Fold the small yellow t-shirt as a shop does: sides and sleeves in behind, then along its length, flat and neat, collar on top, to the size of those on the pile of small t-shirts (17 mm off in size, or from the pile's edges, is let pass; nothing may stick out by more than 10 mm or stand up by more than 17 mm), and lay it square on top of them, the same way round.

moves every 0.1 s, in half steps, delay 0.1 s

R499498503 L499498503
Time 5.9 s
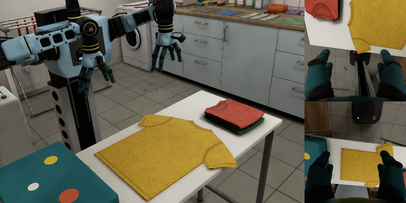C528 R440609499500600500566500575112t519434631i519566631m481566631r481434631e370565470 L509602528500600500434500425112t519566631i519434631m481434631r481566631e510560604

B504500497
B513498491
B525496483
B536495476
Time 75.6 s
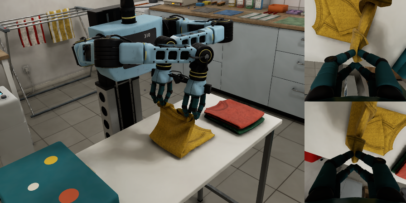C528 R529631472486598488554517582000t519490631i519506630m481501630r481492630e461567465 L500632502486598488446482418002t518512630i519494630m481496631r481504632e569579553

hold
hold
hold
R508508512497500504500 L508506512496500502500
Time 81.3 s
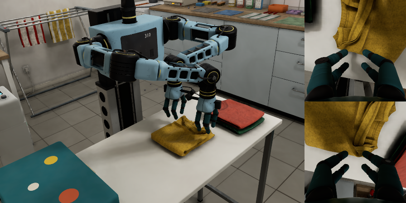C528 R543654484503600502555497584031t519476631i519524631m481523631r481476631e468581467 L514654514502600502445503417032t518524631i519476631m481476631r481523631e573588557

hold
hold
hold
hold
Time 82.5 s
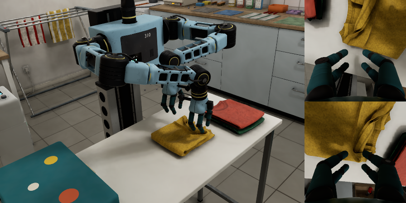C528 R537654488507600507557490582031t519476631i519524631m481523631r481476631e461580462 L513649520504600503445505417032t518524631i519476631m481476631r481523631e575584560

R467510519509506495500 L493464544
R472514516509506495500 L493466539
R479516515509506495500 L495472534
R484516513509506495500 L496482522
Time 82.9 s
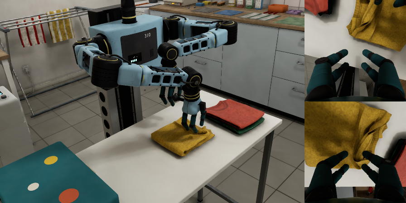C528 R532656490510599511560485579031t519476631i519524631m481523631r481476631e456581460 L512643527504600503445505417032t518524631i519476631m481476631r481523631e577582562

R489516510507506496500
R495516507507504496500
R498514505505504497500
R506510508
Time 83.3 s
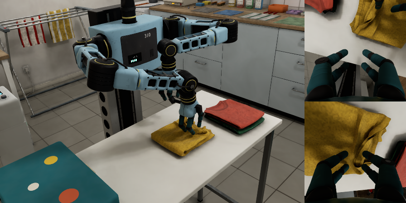C528 R530659492512598515562480576031t519476631i519524631m481523631r481476631e454584459 L512641529504600503445505417032t518524631i519476631m481476631r481523631e577581562

R513506512
R519504515
R522502518
R522502518
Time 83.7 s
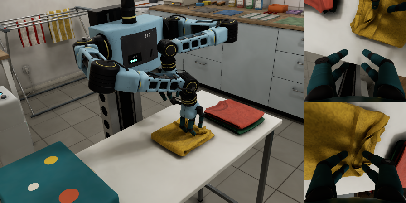C528 R532660494513598516562479576031t519476631i519524631m481523631r481476631e457585460 L512641529504600503445505417032t518524631i519476631m481476631r481523631e577581562

R522502518
R522502518
R522502518
R523502515
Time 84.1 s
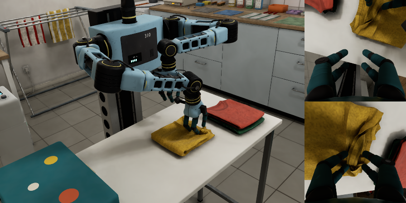C528 R536661496513598516562479576031t519476631i519524631m481523631r481476631e461586462 L512641529504600503445505417032t518524631i519476631m481476631r481523631e577581562

R524502512
R526502511
R526502511e529502517
R527504509e523502515
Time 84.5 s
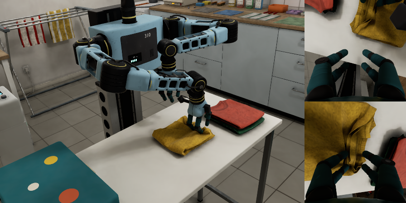C528 R541662498513598516562479575031t519476631i519524631m481523631r481476631e465587465 L512641529504600503445505417032t518524631i519476631m481476631r481523631e577581562

R527504509e527502518
R525502510
R526502511
R526502511
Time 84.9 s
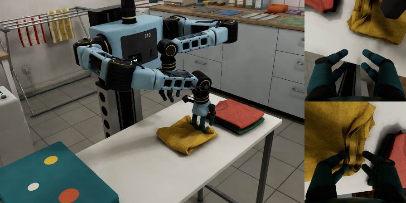C528 R545662500513598516562479576031t519476631i519524631m481523631r481476631e469587467 L512641529504600503445505417032t518524631i519476631m481476631r481523631e577581562

R527502513
R529502512
R529502512
R530502514
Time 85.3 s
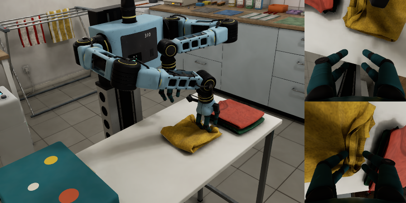C528 R550663502513598516562479576031t519476631i519524631m481523631r481476631e473588471 L512641529504600503445505417032t518524631i519476631m481476631r481523631e577581562

R527500513
R519490511497498499500
R513480507497496499500
R505466502494494501500
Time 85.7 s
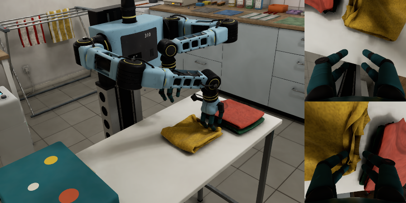C528 R554662503513598516562480576031t519476631i519524631m481523631r481476631e476589474 L512641529504600503445505417032t518524631i519476631m481476631r481523631e577581562

R502458499494494501500
R497450490493492504500
R492448484491492505500
R486448473491492505500e495464496
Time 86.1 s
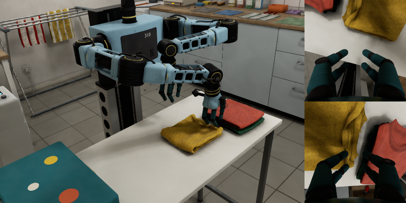C528 R555656503511599513559483579031t519476631i519524631m481523631r481476631e477585474 L512641529504600503445505417032t518524631i519476631m481476631r481523631e577581562

R482452469490492503500
R480456465492492502500
R479464468495494503500
R486476478496496502500
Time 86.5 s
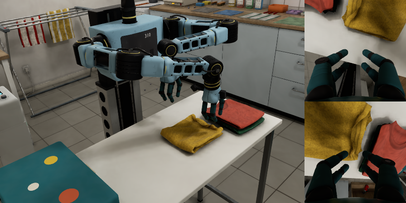C528 R552648497509599508556488582031t519476631i519524631m481523631r481476631e474579472 L512641529504600503445505417032t518524631i519476631m481476631r481523631e577581562

hold
hold
hold
hold
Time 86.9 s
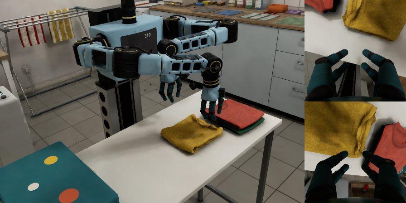C528 R551646495508599507555489583031t519476631i519524631m481523631r481476631e473579471 L512641529504600503445505417032t518524631i519476631m481476631r481523631e577581562

hold
B500499500
B500490500
B500475500
R492498497500500500500 B500461499
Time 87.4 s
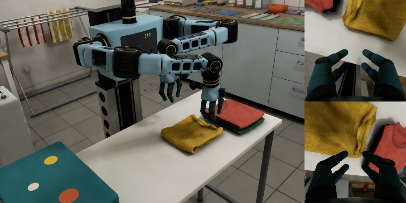C528 R550646494508599507555490583031t519476631i519524631m481523631r481476631e470579468 L511641528504600503445504417032t518524631i519476631m481476631r481523631e573581559

B500455499
R491498496 B500458499
B500469499
B500485500
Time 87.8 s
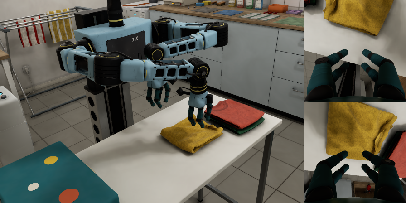C528 R534646481508599507555489583031t519476631i519524631m481523631r481476631e457579457 L495641515505600504445506417032t518524631i519476631m481476631r481523631e560581548

hold
hold
hold
hold
